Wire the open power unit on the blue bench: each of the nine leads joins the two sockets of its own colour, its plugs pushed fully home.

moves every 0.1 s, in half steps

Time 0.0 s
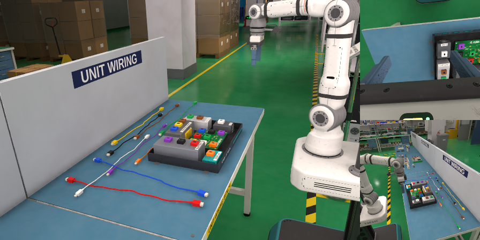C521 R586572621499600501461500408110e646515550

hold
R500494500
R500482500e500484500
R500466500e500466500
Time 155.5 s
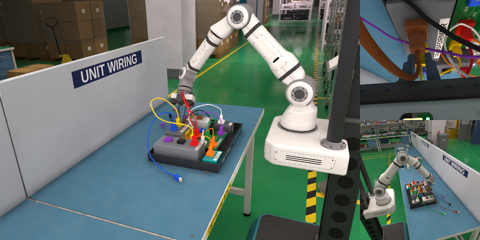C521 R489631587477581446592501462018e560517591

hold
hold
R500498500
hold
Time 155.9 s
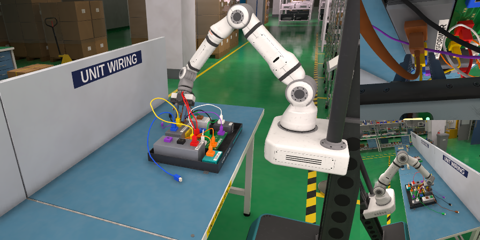C521 R489631588477581446592501462030e561517591

R501496502
R503474514498500501500
R507446527498498501500
R500416541498492501500
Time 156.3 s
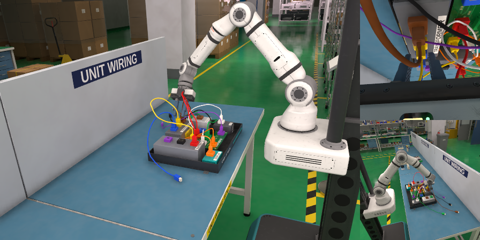C521 R490624591477581446593501463030e563515591

R488398544500486500508
R468388539500482500500
R455386533502480499500
R442394532512478497500
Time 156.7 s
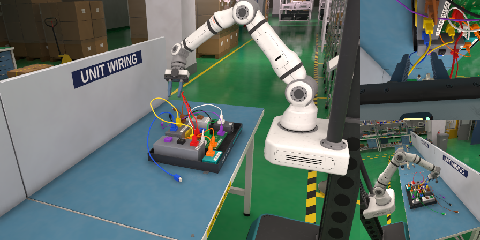C521 R484602599485582444597501475038e566513591

R431406541524476495500
R419430557545476493500
R414462574562478492500
R424514579572480492500
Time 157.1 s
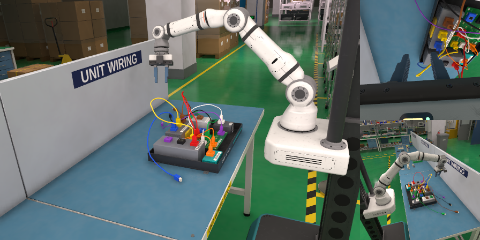C521 R468589611496596473600501491038e556520590

R444560575578482494500
R472594559581482497500
R493606542580484500500
R509608527578488500500
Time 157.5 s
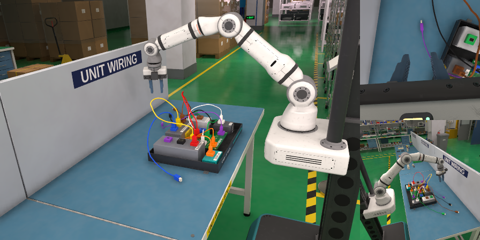C521 R464607623500597526600500501038e549525583

R515604522576494501500
R516602519572496503500
R516602519569498504500
R514604523562498503500
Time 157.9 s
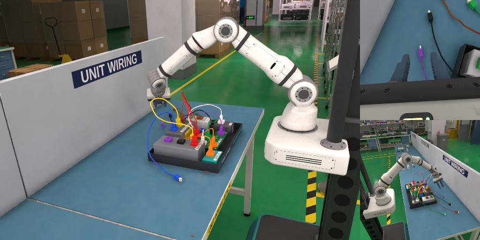C521 R467627627498573568600501502038e543529575

R511602528555498503500
R508588529535498501500
R504566526515498500500
R502536516
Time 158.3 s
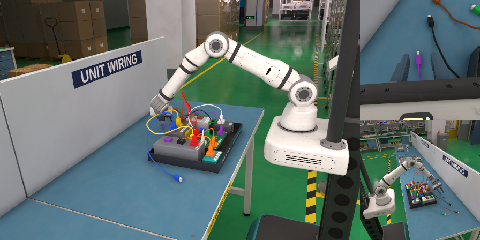C521 R468642632497557582600501503038e534543574

hold
R500500500500500500500
hold
R500500500
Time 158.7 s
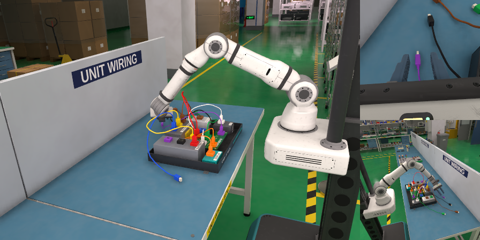C521 R468644633497557582600501503038e533544575

R498508505500502500487
R493522516
R490536523500502500500
R490544523500502500500
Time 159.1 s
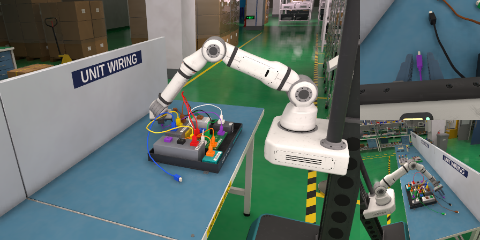C521 R466649637498557582600501501025e532548576

R495540515
R497530508
R500518504
hold
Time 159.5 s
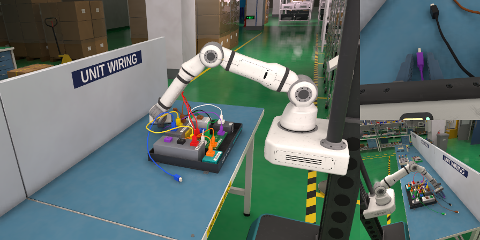C521 R466654638499557582600501501025e529554578

R500502500
R500502500500500500475
hold
hold
hold
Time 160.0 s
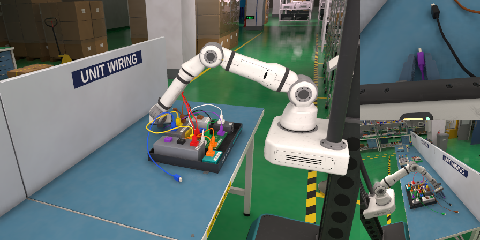C521 R465654638498557582600501501013e529554578

hold
hold
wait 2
R502470499
R503436497496500500500
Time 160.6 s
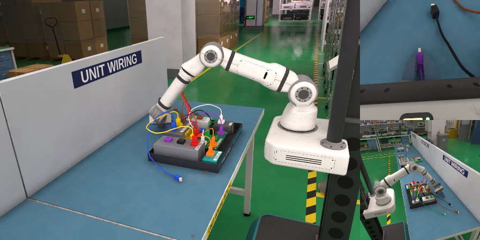C521 R465654638498557582600501501011e530553578

R505400485483500501500
R515390472468500500500
R520384459456500498500
R527386450450500499500
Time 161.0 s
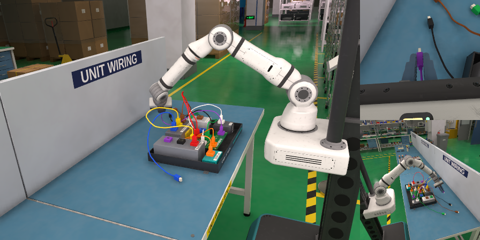C521 R468632633498571570600501502011e540533577

R530390440445502499500
R533390433441500498500
R533392428438496497500
R535390427438490495500
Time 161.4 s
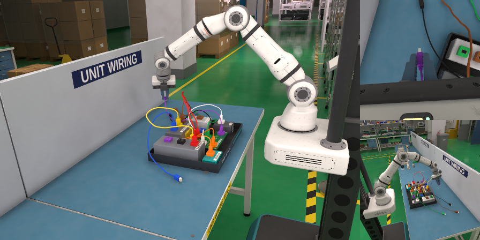C521 R474610620498593538600501502011e556516577

R533392422437480493500
R532396414436470492500
R533406400437462489500
R534418387438460486500
